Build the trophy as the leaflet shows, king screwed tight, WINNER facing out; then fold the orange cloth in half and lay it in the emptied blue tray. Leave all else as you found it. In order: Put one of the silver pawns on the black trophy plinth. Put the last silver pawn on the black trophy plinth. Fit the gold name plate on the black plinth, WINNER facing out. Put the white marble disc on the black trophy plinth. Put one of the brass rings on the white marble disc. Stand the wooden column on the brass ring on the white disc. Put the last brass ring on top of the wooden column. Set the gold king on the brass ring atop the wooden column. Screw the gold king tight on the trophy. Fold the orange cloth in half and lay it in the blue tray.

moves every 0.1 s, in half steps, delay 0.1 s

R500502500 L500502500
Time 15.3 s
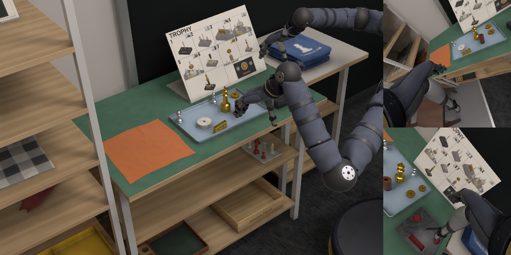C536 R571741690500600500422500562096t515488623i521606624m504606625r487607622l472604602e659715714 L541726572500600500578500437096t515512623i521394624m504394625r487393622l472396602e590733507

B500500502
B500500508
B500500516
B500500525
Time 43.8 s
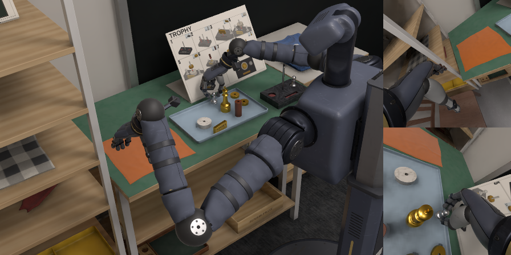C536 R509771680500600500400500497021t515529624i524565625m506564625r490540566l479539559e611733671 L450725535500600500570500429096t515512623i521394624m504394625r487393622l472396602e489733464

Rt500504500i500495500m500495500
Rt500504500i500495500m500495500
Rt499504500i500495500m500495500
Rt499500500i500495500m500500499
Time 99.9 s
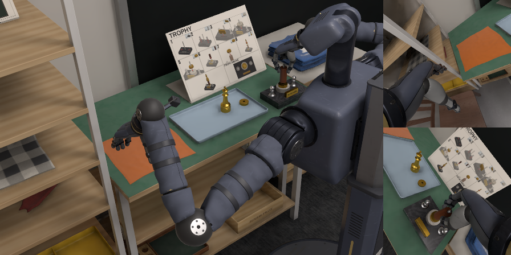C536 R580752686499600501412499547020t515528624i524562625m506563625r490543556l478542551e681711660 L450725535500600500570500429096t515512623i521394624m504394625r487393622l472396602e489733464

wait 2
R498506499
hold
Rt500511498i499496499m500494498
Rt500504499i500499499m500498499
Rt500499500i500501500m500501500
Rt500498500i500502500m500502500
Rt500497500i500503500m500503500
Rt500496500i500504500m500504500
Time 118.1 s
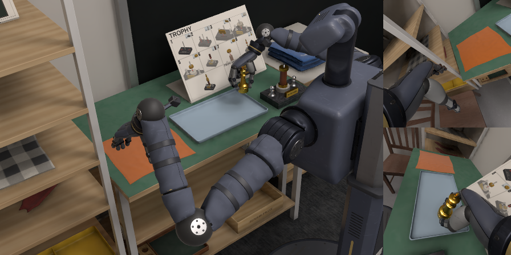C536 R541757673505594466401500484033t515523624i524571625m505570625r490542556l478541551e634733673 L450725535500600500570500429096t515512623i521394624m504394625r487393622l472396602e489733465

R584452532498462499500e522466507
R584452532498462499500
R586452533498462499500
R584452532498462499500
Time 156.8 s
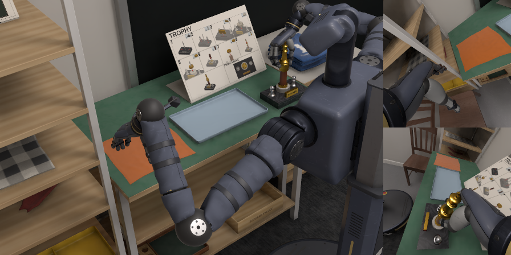C536 R580745687506594467402499481032t515522624i524569625m505569625r490541557l478541552e667706668 L450725535500600500570500429096t515512623i521394624m504394625r487393622l472396602e489733465

R507506498500596500500
R505506496502590501500
R505506496502584501500
R504506495500580500500
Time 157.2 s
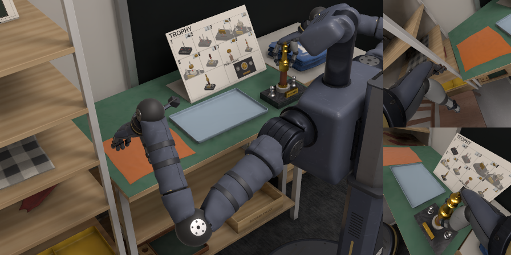C536 R581745687483594472413499549032t515522624i524569625m505569625r490542556l478542551e683707658 L450726535500600500570500429096t515512623i521394624m504394625r487393622l472396602e489733465

R503508492500578500500
R503508492501582498500
R502508491501586498500
R501508493500590500500
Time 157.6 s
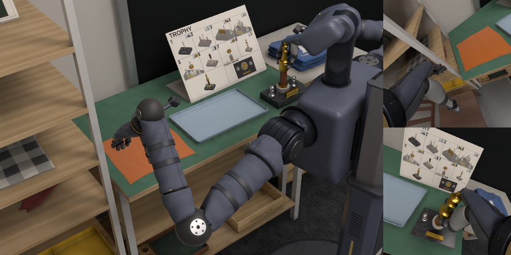C536 R581745687470594487456499590032t515523624i524570625m505570625r490542556l478542551e686707655 L450725535500600500570500429096t515512623i521394624m504394625r487393622l472396602e489733465

R499508492500596500500e421488560 Le501500498
R499508492501600498500e391484570
R496508492500600497500e375482567
R496506492500592497500
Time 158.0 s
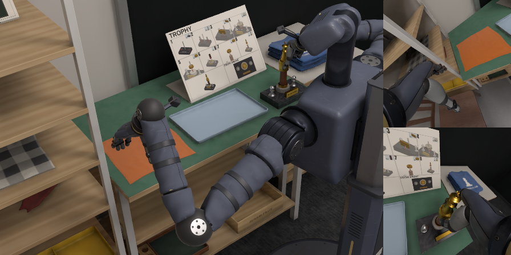C536 R581745687467594510524498597032t515522624i524570625m505570625r490542556l478542551e671706666 L450725535500600500570500429096t515512623i521394624m504394625r487393622l472396602e489733465

R498506493501556496500
hold
R498506496
hold
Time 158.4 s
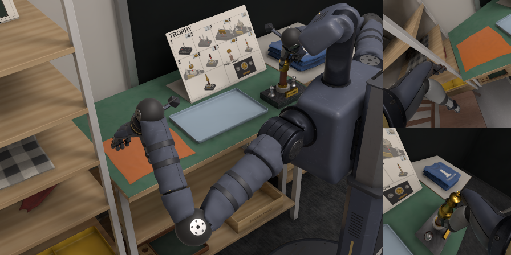C536 R581745687475594522562498578032t515523624i524570625m505570625r490542556l478542551e655704673 L449726535500600500570500429096t515512623i521394624m504394625r487393622l472396602e489733465

Rt503525493i498485496m501488496r500501499
Rt501507499i499496499m500496499r500501500
Rt500499500i500501500m500501500r500499500
Rt500498500i500502500m500502500r500499500
Rt500497500i500503500m500503500
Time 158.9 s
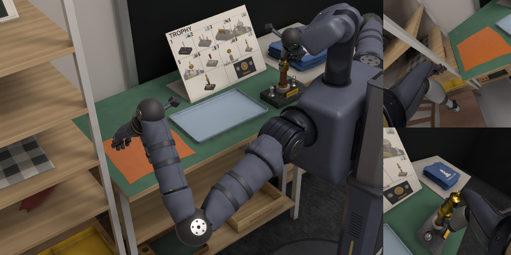C536 R581745686475594522562498578035t515521624i524571626m505571625r490542556l478542551e654704674 L450725535500600500570500429096t515512623i521394624m504394625r487393622l472396602e489733465

Rt500495500i500503500m500503500r500500501
R500506500500500500500t500490500i499510500m500511500r500499504l500500503
R500506500t500493500i499509499m501511500l500499504
Ri500505500m501506500r500499507l501497504
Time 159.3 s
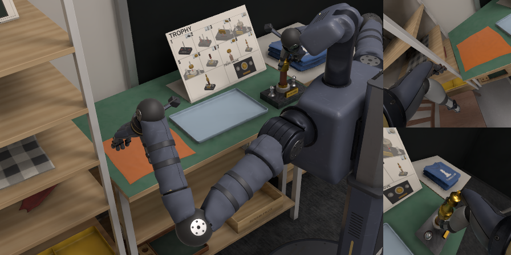C536 R581745686475594522562498579045t515516624i524577626m505576625r490541558l478542552e654704674 L450726535500600500570500429096t515512623i521394624m504394625r487393622l472396602e489733465

Rm501500500l501498504
R500506500500492500500i500499500r500500504l500500503
R500506503500456500500l500500503
R502506504500420500500m500499500r500500502
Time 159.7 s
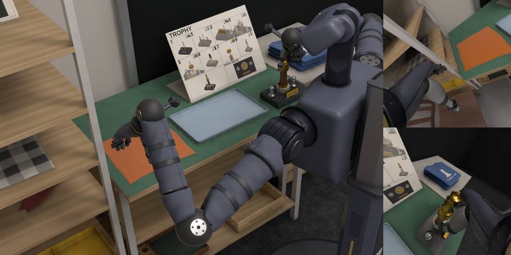C536 R581745686475594521560498580055t515512624i524582626m506582625r490540564l479539557e655704673 L450726535500600500570500429096t515512623i521394624m504394625r487393622l472396602e489733465

R505506504500402500500
R504504505500400500500
R499504507500402500500l500500501
R496506505499406502500
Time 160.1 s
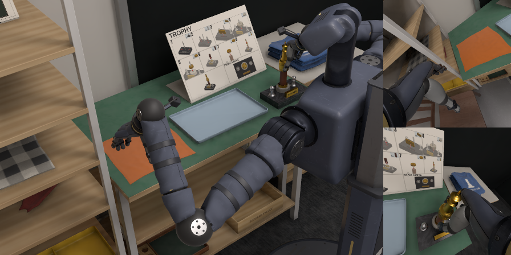C536 R581745686468595501499499600055t515512624i524581625m506581625r490540566l479539559e677707662 L450725535500600500570500429096t515512623i521394624m504394625r487393622l472396602e489733465

R496504505499412502500
R498502506500418503500
R497504508500420503500
R495504506500420503500
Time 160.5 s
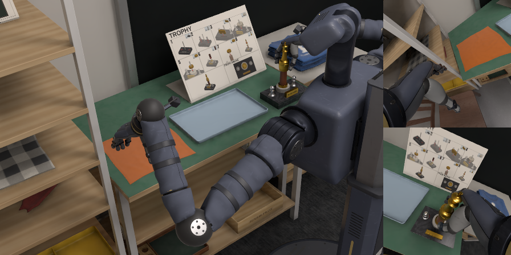C536 R581745686475595480438500579055t515512624i524581625m506581625r490540566l478539560e686707655 L450725535500600500570500429096t515512623i521394624m504394625r487393622l472396602e489733465

R495504504499420502500
R493506502500414500500
R492506501500404500500e431492550 Le500502500
R490506500499400502500
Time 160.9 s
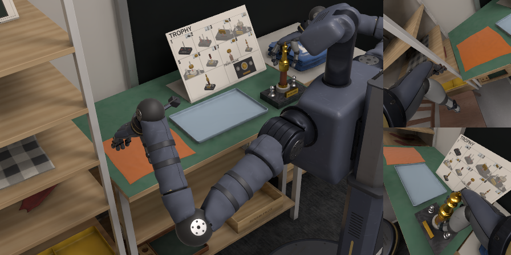C536 R581745687490594469404500529055t515512624i524581625m506581625r490540566l478539560e679707661 L450725535500600500570500429096t515512623i521394624m504394625r487393622l472396602e489733465

R490504500499400502500
R492508497500400500500
R494506495500404500500e391494540
R495506496498438499500
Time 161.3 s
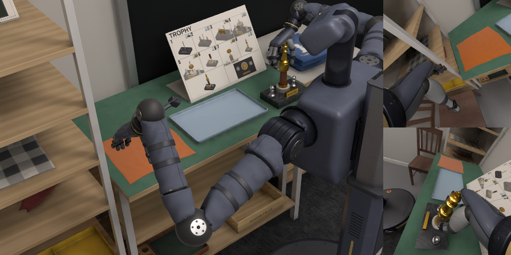C536 R580745687513594469410498457055t515512624i524581625m506581625r490540566l478539560e659706672 L450725535500600500570500429096t515512623i521394624m504394625r487393622l472396602e489733465

R498506499501476498500
R501506498
hold
Rt500504500i500497500m500497500
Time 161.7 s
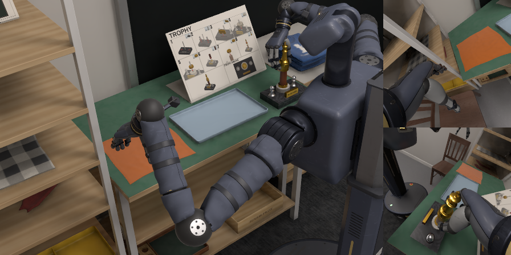C536 R580745687521594474425498434055t515512624i524581625m506581625r490540566l478539560e650705675 L450726535500600500570500429096t515512623i521394624m504394625r487393622l472396602e489733465

Rt500505500i500495500m500495500
Rt500505500i500495500m500495500
Rt500504500i500495500m500495500
Rt500504500i500495500m500495500
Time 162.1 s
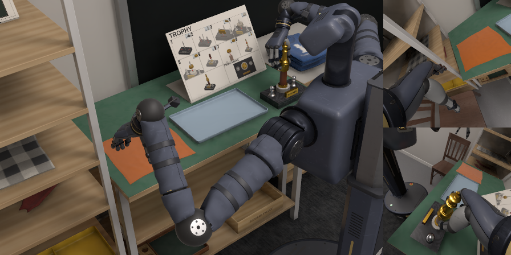C536 R580745687521594474425499434046t515516624i524577625m506577625r490540566l478539560e650705675 L450726535500600500570500429096t515512623i521394624m504394625r487393622l472396602e489733465

Rt500504500i500495500m500495500
Rt500504500i500495500m500495500
Rt500499500i500495500m500495500
Ri500495500m500495500
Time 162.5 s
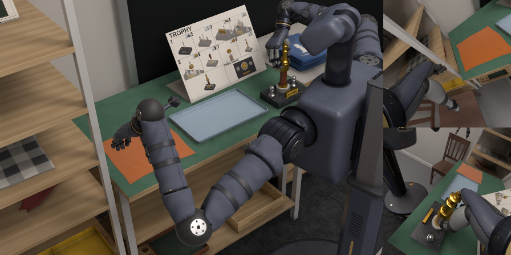C536 R580745687521594474425499434038t516519624i524571625m506571625r490540566l478539560e650705675 L450725535500600500570500429096t515512623i521394624m504394625r487393622l472396602e489733465

Rt500507499i500498499m500498499
Rt501522496i499493498m500493497r500500497l501500498
Rt503534490i498487496m500487494
Rt503536488i498484496m499484494l501500497
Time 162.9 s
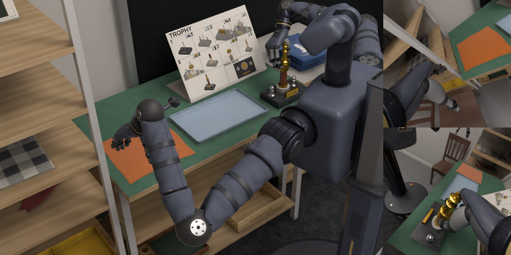C536 R580745687521594474425499434035t515519624i524569625m506569625r490540566l479539560e650705675 L450726535500600500570500429096t515512623i521394624m504394625r487393622l472396602e489733465

Rt504536488i498482495m499482493r500500497l501500497
Rt504535488
Rr499500497l500500498
Rr499500497l500500498
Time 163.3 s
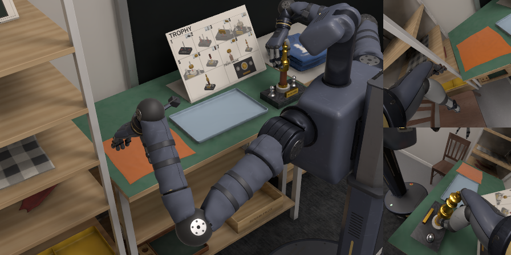C536 R580745687521594474425499434033t515521624i524569625m506569625r491540562l479539556e650705675 L450725535500600500570500429096t515512623i521394624m504394625r487393622l472396602e489733465

hold
Rr500501497l500501498
R498506499500504500500
R500506500500532500500
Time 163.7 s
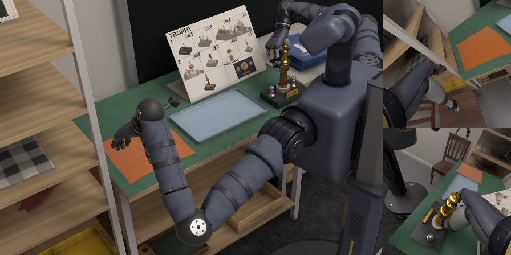C536 R580745687521594474425499434033t515521624i524569625m506569625r490540559l479540554e650705675 L450725535500600500570500429096t515512623i521394624m504394625r487393622l472396602e489733465

R503506502500566500500r500501498l500501498
R506506502500586500500
R506506499500586500500
R504506498499556502500t504536487m500484494r500502499l500501499
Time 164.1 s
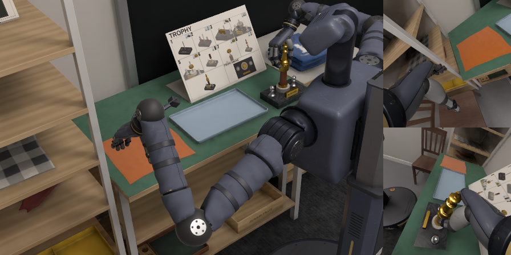C536 R580745687510594468405499469033t515521624i524569625m506568625r490541556l478541551e663706670 L450726535500600500570500429096t515512623i521394624m504394625r487393622l472396602e489733465

R501506498500522503500
R498506499500504500500
hold
R500506497500502500500
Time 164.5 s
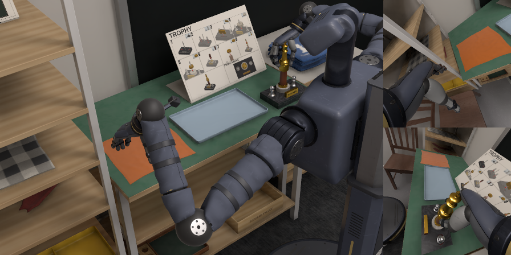C536 R580745687501594466400498493033t515521624i524569625m506569625r490543556l478542551e671707666 L450725535500600500570500429096t515512623i521394624m504394625r487393622l472396602e489733465

R501506498500522500500
R502506497500544500500
R502506497500556500500
R502506497500556500500
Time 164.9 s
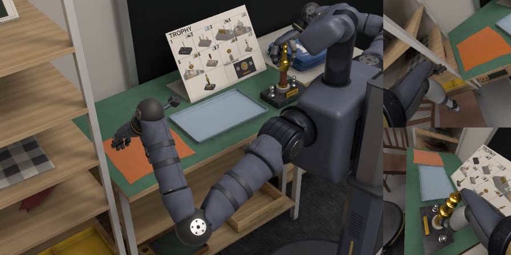C536 R580745687496594467400499510033t514522624i524569625m506569625r490543556l478542550e675707664 L450726535500600500570500429096t515512623i521394624m504394625r487393622l472396602e489733465

R501506496500536500500
R500506497500514500500
Rt506535488i497482494m499482493
hold
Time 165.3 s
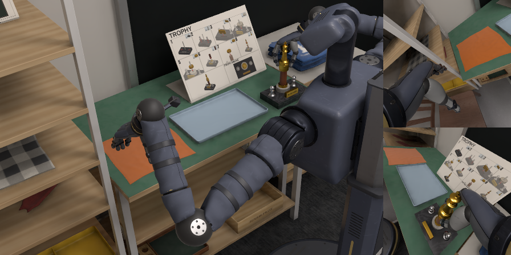C536 R581745687487594469407499536033t514522624i524569625m506569625r490543556l478542550e681707660 L450725535500600500570500429096t515512623i521394624m504394625r487393622l472396602e489733465

R500506497500504500500
R500506497500522500500
R502506497501544498500
R502506497500556500500
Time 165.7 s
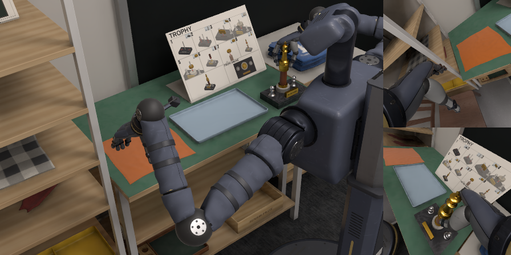C536 R581745687485594470409499542033t515522624i523569625m505569625r490543556l478542550e682707659 L450726535500600500570500429096t515512623i521394624m504394625r487393622l472396602e489733465

R501506496500556500500
R501506496500538500500
hold
hold
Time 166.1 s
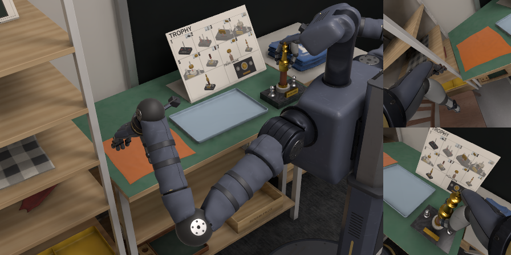C536 R581745687475594478430498571033t514522624i523570625m505569625r490543556l478542550e686707655 L450725535500600500570500429096t515512623i521394624m504394625r487393622l472396602e489733465

hold
R500506497500524500500
R501506496500550500500
R502506494501558498500
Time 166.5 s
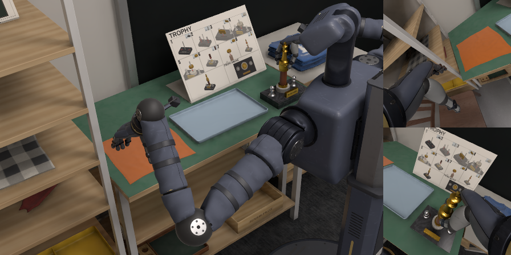C536 R581745687474594479435499576033t514522624i523569625m505569625r490543556l478542550e686707655 L450725535500600500570500429096t515512623i521394624m504394625r487393622l472396602e489733465

R499506494501556498500
R498506496500536500500
R500506497
Rt509535488
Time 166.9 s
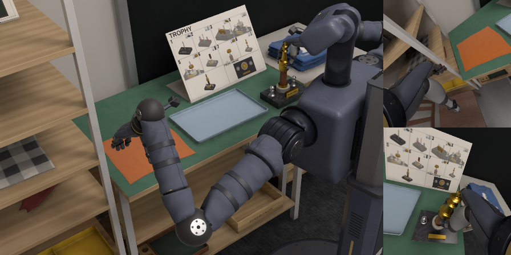C536 R581745687468594491467498594033t513522624i523569625m505569626r490543556l478542550e685707656 L450726535500600500570500429096t515512623i521394624m504394625r487393622l472396602e489733465

hold
R500506497500506500500
R500506497500526500500
R499506494500546500500
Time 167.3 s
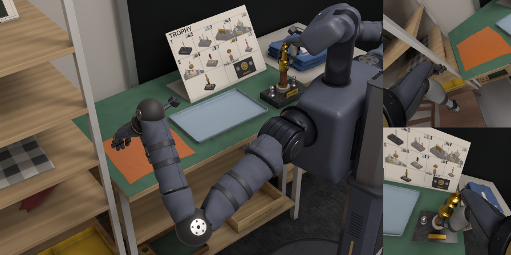C536 R581745687468594491468498595033t513522624i523570625m505569626r490543556l478542550e685707656 L450725535500600500570500429096t515512623i521394624m504394625r487393622l472396602e489733465

R498506493501558498500
R498506493501556498500e447490540 Le500502500
R498506496500536500500
R500506497500516500500
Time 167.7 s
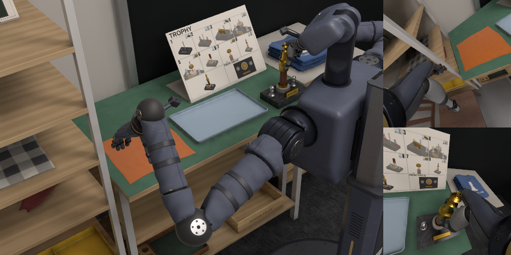C536 R581745687467594503504498600033t512522624i523570625m505570626r490543556l478542550e677706663 L450725535500600500570500429096t515512623i521394624m504394625r487393622l472396602e489733465

hold
Rt509534488m500480492
R501506498498506499500
R501506496498528499500
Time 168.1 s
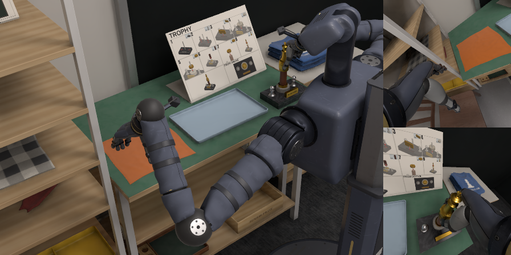C536 R580745687467594506510498599032t514523624i523569625m505571626r490543556l478542550e675706664 L450726535500600500570500429096t515512623i521394624m504394625r487393622l472396602e489733465

R501506496500548500500
R501506496501540498500
hold
hold
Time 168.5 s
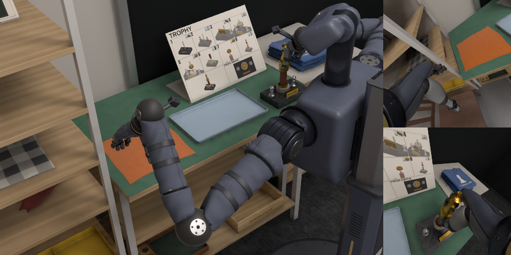C536 R580745687469594513532498595032t513523624i523568625m506571626r490543556l478542550e667705668 L449726535500600500570500429096t515512623i521394624m504394625r487393622l472396602e489733465

R505506496
R505506496498508499500t511533488m499478491
R504506495498530499500
R502506494500550500500
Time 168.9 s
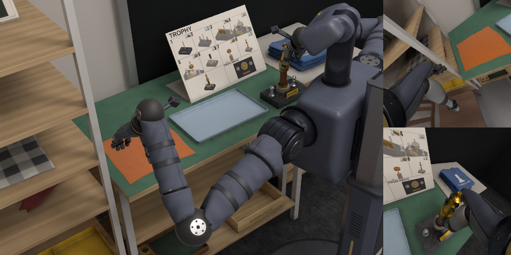C536 R580745687469594514534498594032t513523624i523568625m506571626r490543556l478542550e666705669 L450726535500600500570500429096t515512623i521394624m504394625r487393622l472396602e489733465

R502506494501540498500
hold
hold
hold
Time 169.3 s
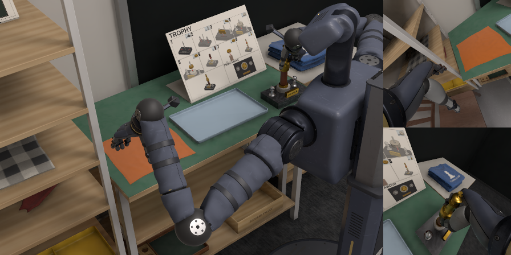C536 R580745687473594521555497584032t514523624i523568625m506572626r490543556l478542550e657705672 L449726535500600500570500429096t515512623i521394624m504394625r487393622l472396602e489733465

hold
R499506494498520499500e478490508
R499506494498532499500e460484512
R499506494498524499500
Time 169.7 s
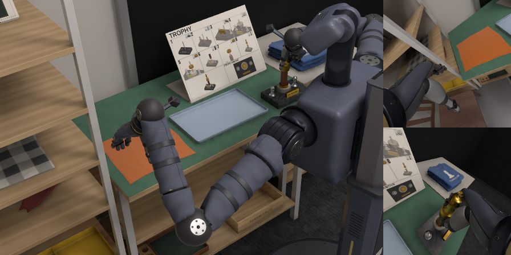C536 R581745687474594521559498581032t514523624i523568625m506572626r490543556l478542550e656704673 L450725535500600500570500429096t515512623i521394624m504394625r487393622l472396602e489733465

R499506492498510499500t503529489m500477490
hold
hold
R496506492500518497500e474466505
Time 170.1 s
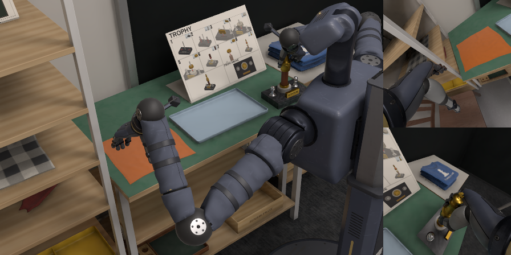C536 R581745687476594524566498575028t520526624i523566625m507572626r490543556l478542550e653703674 L450725535500600500570500429096t515512623i521394624m504394625r487393622l472396602e489733465

R496506492500530497500t501529489i498485495e461444505
R497506490500524497500e468462503
Ri498487496e483486502
R497506498
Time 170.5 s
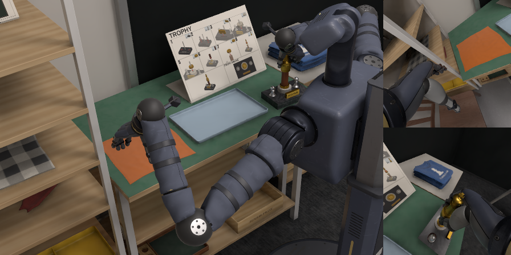C536 R581745686478594527576498565028t518525624i523565624m508571626r490543556l478542550e648696674 L450726535500600500570500429096t515512623i521394624m504394625r487393622l472396602e489733465

hold
Rt502523493i499491497m498482493
Rt501508498i500497499m499494498
Rt500499500i500501500m500501500
Rt500498500i500502500m501502500
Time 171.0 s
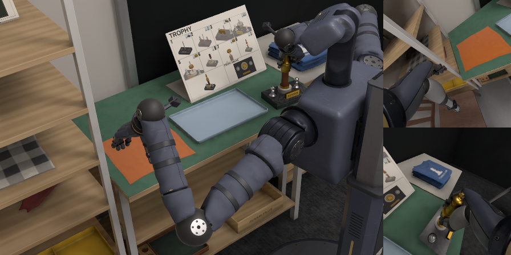C536 R581745686479594528576498564029t518525624i523565625m507572626r490543556l478542550e648696674 L450725535500600500570500429096t515512623i521394624m504394625r487393622l472396602e489733465

Rt500497500i499503500m501503500
Rt501497500i499504500m500503500
Rt499489500i500514500m499510499r500498504l501498504
Rt498491500i500514500m499507499l500499503
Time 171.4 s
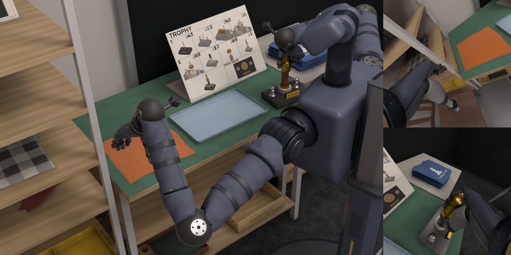C536 R581745686479594527577498564036t518521624i523569625m508575626r490543556l478542550e648696674 L450725535500600500570500429096t515512623i521394624m504394625r487393622l472396602e489733465

Rt497493500i501509500r500498507l501498506
Rm499500500r500500504l500499503
R497508500500494497500r500500503l500500502
R498508503500466497500r500500502l500500502
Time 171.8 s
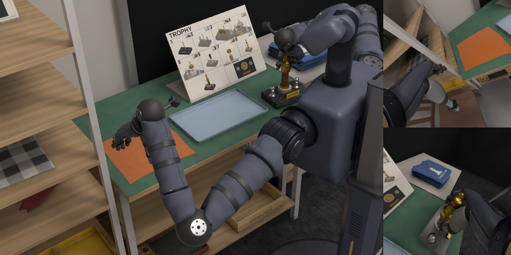C536 R581745686479594527577498564055t516512624i524581625m507582625r490541562l479540556e648696674 L450725535500600500570500429096t515512623i521394624m504394625r487393622l472396602e489733465

R499508504500436497500
R501508506500420497500r500500502
R501508506500416497500r500500502l500500502
R501506506500418497500
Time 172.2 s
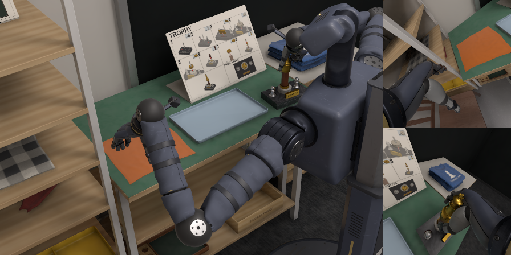C536 R581745686471594517547498588055t515512624i524581625m506582625r490541564l478540558e662699670 L450725535500600500570500429096t515512623i521394624m504394625r487393622l472396602e489733465

R499506504498418499500r500499501
R499506504500418500500l501499501
R499504504500424503500
R499504504500452503500
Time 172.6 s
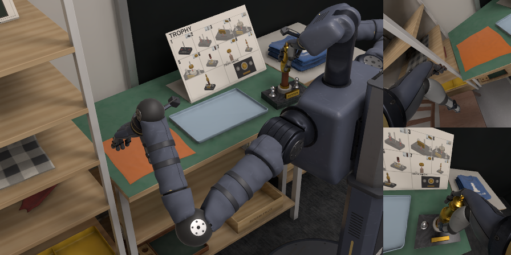C536 R581745687468595497487498599055t515512624i524581625m506582625r490540566l478539560e681706660 L450725535500600500570500429096t515512623i521394624m504394625r487393622l472396602e489733465

hold
R499504502500498500500
Rt499502500
R500506500
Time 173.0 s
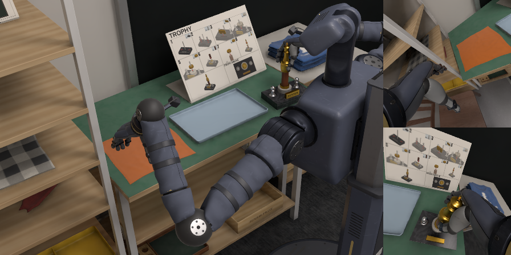C536 R581745687468594491466498594055t515511624i524581625m506582625r490540566l479539560e685707656 L450726535500600500570500429096t515512623i521394624m504394625r487393622l472396602e489733465

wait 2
Rt499502501
R500508500
hold
Rt500503500
hold
